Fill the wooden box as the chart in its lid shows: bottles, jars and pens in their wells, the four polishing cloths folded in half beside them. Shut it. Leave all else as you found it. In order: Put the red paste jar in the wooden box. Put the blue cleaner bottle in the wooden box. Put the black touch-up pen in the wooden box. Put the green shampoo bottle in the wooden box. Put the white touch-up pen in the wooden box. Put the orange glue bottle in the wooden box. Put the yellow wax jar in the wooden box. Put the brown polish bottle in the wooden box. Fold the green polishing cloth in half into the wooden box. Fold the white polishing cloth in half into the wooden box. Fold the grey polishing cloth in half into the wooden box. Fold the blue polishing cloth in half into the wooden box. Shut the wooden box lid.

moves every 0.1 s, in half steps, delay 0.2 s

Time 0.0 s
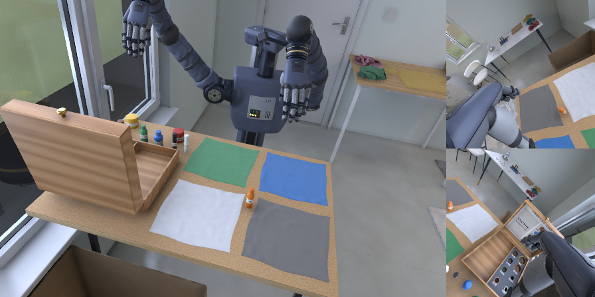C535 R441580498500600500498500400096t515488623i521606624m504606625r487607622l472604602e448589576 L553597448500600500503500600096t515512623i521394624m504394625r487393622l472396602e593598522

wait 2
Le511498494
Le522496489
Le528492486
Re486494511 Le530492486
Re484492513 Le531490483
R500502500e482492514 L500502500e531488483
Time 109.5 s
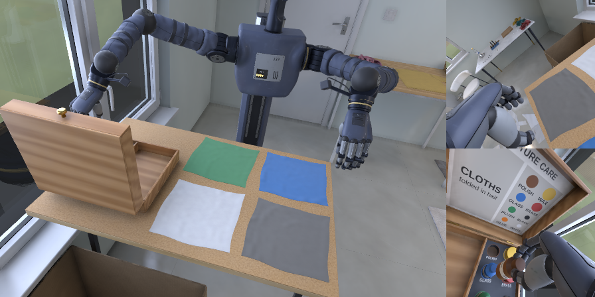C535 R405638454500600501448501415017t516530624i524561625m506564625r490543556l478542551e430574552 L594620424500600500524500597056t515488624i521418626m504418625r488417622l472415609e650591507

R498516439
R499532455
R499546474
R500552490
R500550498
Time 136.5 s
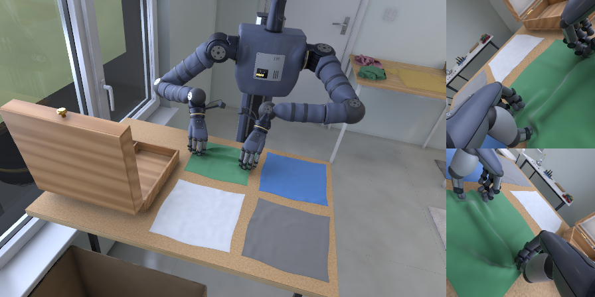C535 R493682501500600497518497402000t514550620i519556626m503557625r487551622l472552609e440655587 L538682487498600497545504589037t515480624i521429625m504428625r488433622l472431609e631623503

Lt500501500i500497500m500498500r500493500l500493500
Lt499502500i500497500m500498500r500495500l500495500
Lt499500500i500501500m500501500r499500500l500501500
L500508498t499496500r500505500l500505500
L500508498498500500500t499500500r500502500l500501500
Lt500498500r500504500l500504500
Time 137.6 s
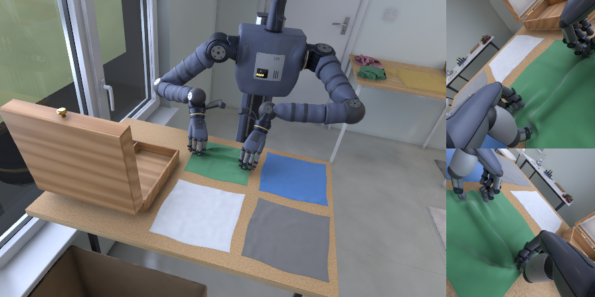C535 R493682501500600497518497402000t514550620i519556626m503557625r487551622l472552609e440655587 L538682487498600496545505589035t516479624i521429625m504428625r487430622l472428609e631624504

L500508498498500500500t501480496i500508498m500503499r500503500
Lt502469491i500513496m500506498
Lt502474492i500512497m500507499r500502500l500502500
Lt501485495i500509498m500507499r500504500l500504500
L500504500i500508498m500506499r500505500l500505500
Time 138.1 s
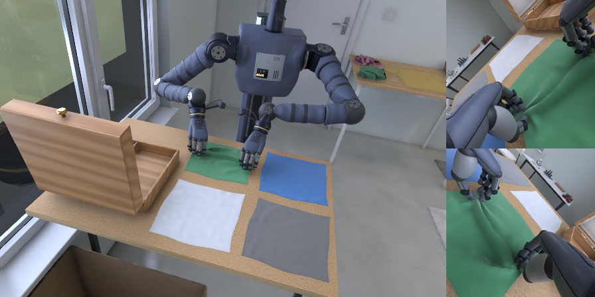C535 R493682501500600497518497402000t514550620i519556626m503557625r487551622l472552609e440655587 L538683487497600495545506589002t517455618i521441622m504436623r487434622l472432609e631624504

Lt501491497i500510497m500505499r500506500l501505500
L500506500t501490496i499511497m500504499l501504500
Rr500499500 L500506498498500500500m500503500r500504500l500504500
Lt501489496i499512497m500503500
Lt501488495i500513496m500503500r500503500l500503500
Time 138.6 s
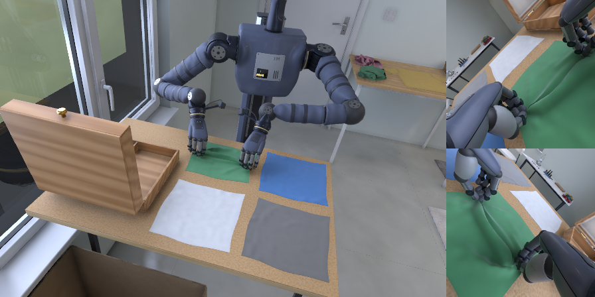C535 R493682501500600497518497402000t514550620i519556626m503557625r487550622l472552609e440655587 L538683487497600494545507589000t517454619i520441624m504442623r487441622l473439609e631624504

L502508500t501487494m500504499
Lt501486494i500514495m500504499r500503500l500503500
Lm500504499
Li499515495m500504499
Lt501485494m500505499r500501500l500501500
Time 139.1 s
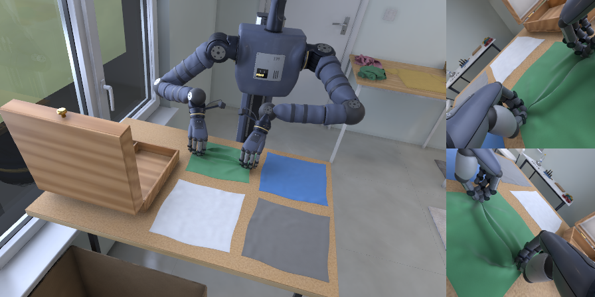C535 R493682501500600497518497402000t514550620i519556626m503557625r487550622l472552609e440655587 L538682487496600493545508589000t518454620i522441625m504444623r487445622l472443609e631625504

L502508500t500485493i498516494r500501500l500501500
Lt501484492m500505498r500502500l500502500
L502508500t501484492i499517494
hold
Lm501505498r500501500
Lt501483492i499518494r500501500l500501500
Lm501505498
Lt501482491i498518493m500506498r500501500
Lt500481491r500502500l501502500
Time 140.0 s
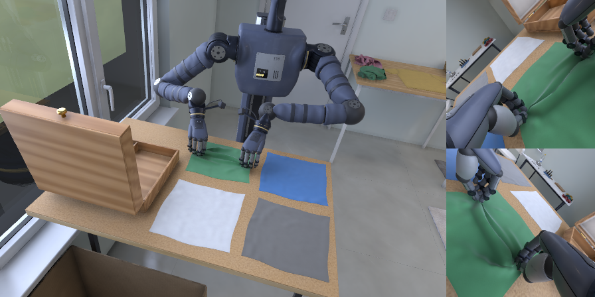C535 R493682501500600497518497402000t514550620i519556626m503557625r487550622l472552609e440655587 L538682487496600493545508589000t518454621i522443626m504446624r487448622l472446609e631624504

hold
L504510497t501480491i499518493
Lm501506497
Lt502480490
Li500519492r500501500l500501500
R497500496 L504506497t502480490
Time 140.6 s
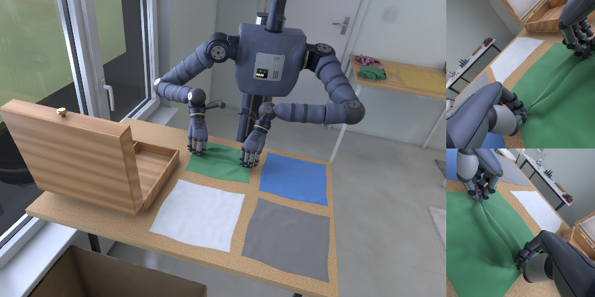C535 R493682501500600497518497402000t514550620i519556626m503557625r487550622l472552609e440655587 L538682487496600493545508589000t516454622i519443626m504446624r487450622l473448609e631624504

R497496496 L503502495
R497486495 L501492496
R499476496 L501482496
R501470496 L499472494502500500500
R501466494 L499466494i501517493
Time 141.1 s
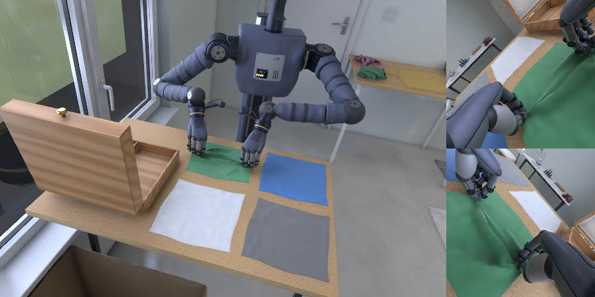C535 R492679500500600498518498402000t514550620i519556626m503557625r487550622l472552609e439655585 L538680486497600494545507589000t516451620i519445625m505449623r487451622l473449609e631623503

R499466494 L498464492
R496468493 L498466492502500498500
R498468492 L498468490m500504499
R498472492 L496472493502500500500e497476495
R499484494 L497484496r500498500l500498500
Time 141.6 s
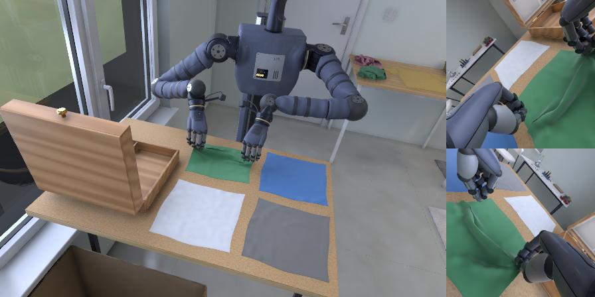C535 R492670498500600498518498402000t514550620i519556626m503557625r487550622l472552609e438653579 L538671484498600495545505589000t516450620i520444626m505450623r487451622l473449609e631618502

Li500519492
hold
R500500500 Lt501487494i497516494m500502499
Lt500497499i495505499m500501500
Lt500507503i497499501m500499501
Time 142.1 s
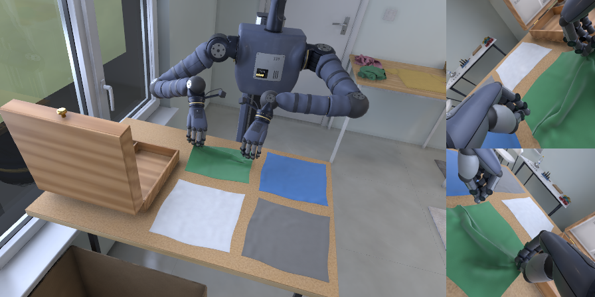C535 R492668497500600498518498402000t514550620i519556626m503557625r487550622l472552609e438652578 L537669484498600496545504589000t516447619i525452624m504450624r487449622l473447609e631616502

Lt500511503i500499501m500499501
L500500502t499513503i500496501m500496501r500497500l499497500
L497502505500498500500t499523504i500486503m499485503r500489501l498488501
L494504509500496500500t499532504i501478503m499479503r500478501l498480501
L490506512502494500500t499531503i500478501m500478501r500476500l501479500
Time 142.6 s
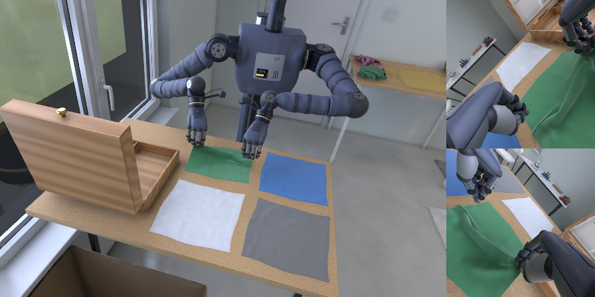C535 R492668497500600497518498402000t514550620i519556626m503557625r487550622l472552609e438652578 L537669484498600496545504589000t514455620i523445627m504446625r487445622l472443610e630616502

L491506514502492498500t500517500i499485499m500486499r500485499
L489506517502492498500i499490499r500493499l502492499
L489508517500492500500t501502500i499497498
L491512514500494500500t501500501i499501499m501499500
L492516510502496500500i499502499
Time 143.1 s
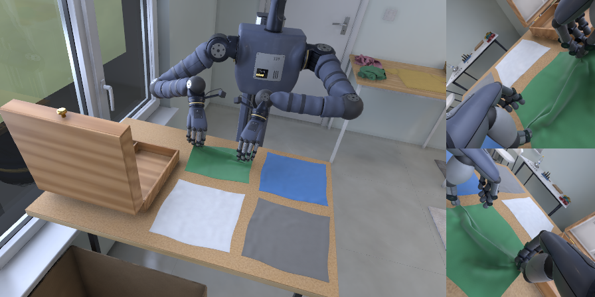C535 R491668497500600498518498402000t514550620i519556626m503557625r487550622l472552609e438652578 L534671489499600497538503592048t514485623i522421626m503423626r487422622l473421610e625618501

L496520503t501499501i499501499
L500524500
L500524502
L500522502
L500518500
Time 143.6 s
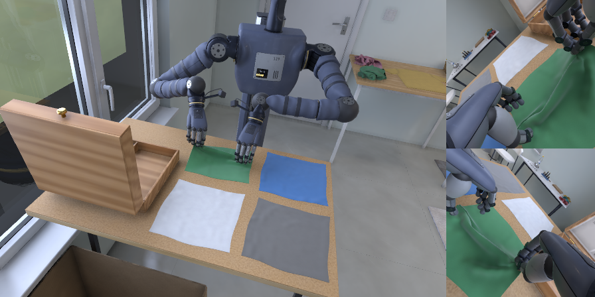C535 R491668497500600498518498402000t514550620i519556626m503557625r487550622l472552609e438652578 L533676490499600498537502593046t515484624i521423625m504423626r487422622l473420610e623622502

L500514500
L500510500
hold
L500502500
hold
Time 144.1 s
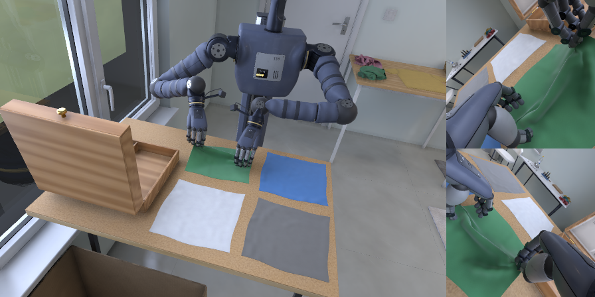C535 R492668497500600498518498402000t514550620i519556626m503557625r487550622l472552609e438652578 L533680490499600498537502593046t515484624i521423625m504423626r487422622l473420610e623624502

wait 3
L500502500
L500504500
hold
L502502500
L502504500
hold
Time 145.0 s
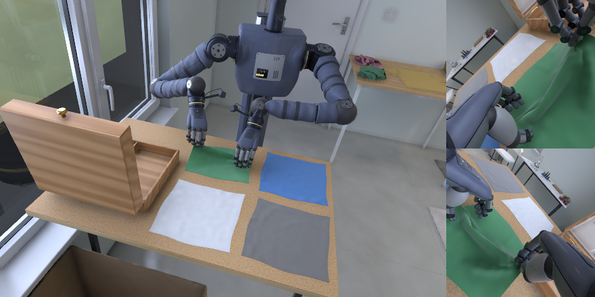C535 R491668497500600498518498402000t514550620i519556626m503557625r487550622l472552609e438652578 L533680490499600498537502593046t515484624i521423625m504423626r487422622l473420610e623624503

L500504500
L500504500
hold
L500502500
L500504500
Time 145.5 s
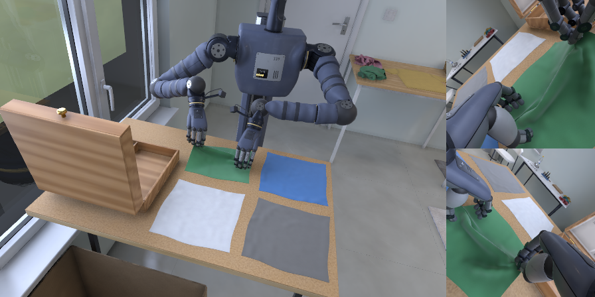C535 R491668497500600498518498402000t514550620i519556626m503557625r487550622l472552609e438652578 L533681489499600498537502593046t515484624i521423625m504423626r487422622l473420610e623625503

L500506500
L498506502t500499500i500501500m500501500r500501500l500499500
L500508502t500497500r500506500l500506500
Lt501493499i500504499m500502499
Lt501498500i500501500r500505500
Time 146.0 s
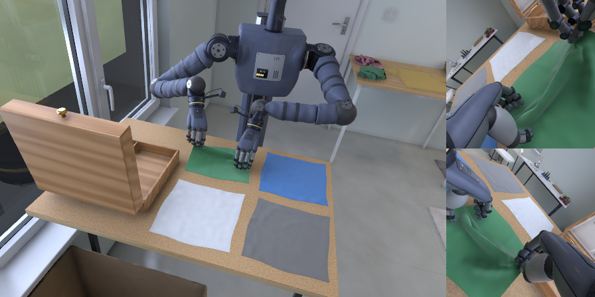C535 R492668498500600497518497402000t514550620i519556626m503557625r487550622l472552609e438652578 L533682490499600498537502593045t514483624i521423625m504423626r487422622l473420610e623625503

L500506498t501493500i500503500m500502500l500502500
Lt502491499i500503500m500502500r500502500
L500506498498500500500m500502500l500501500
Lt502491499i500503500m500503500r500502500l500502500
Lt501492499i500503500m500503500r500502500l500503500
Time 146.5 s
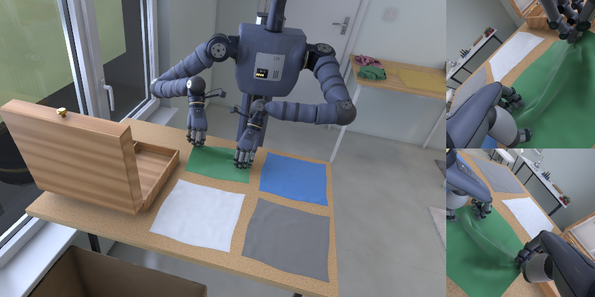C535 R492668498500600497518497402000t514550620i519556626m503557625r487550622l472552609e438652578 L533682490499600498537502593037t514479624i521428625m504426625r487429622l473427610e623626503

Lr500502500
Lt501492499i500503500m500503500r500503500l500503500
L502506498t501493499i500503499
Lt501493499m500503499r500502500l500502500
L502506500i500503500r500502500l500502500
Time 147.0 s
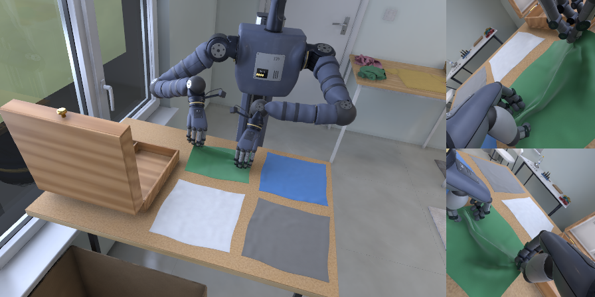C535 R492668498500600497518497402000t514550620i519556626m503557625r487550622l472552609e438652578 L533682490499600498537502593027t515473623i521431625m504430625r487433622l473430610e623626503

L500506500m500502500
Lr500502500l500502500
Lt500496500i500502500m500502501r500502500l500502500
Lt500496500i500502500m500502500r500502500l500502500
Lt500496500i500502500m500502500r500502500l500502500
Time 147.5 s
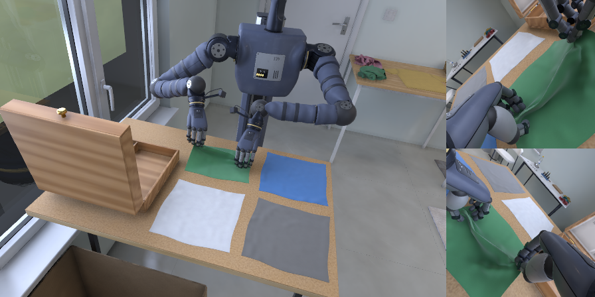C535 R492668498500600497518497402000t514550620i519556626m503557625r487550622l472552609e438652578 L533682489499600497537503593020t515469623i521435625m504433625r487436622l472434610e623626503

L502508500t501495499i500503499m500503499r500502500l500503500
Li500503499r500502500
Lt501495499m500502500r500502500
L500506498498500500500
Li500501500
